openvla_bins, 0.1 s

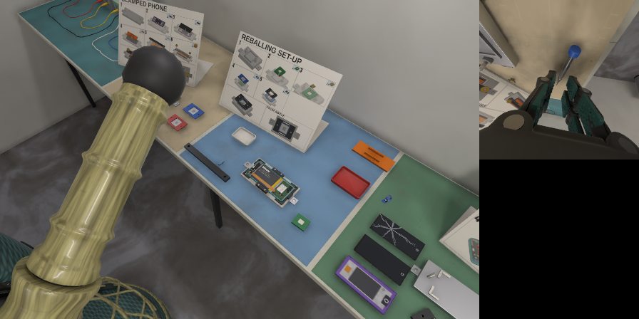R -436 -258 1195, -36 -2 93, -84 44 -31, 22. Base. Camera 856, -1 -58 -81

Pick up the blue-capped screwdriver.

128 129 129 128 128 128 50 128 128 128
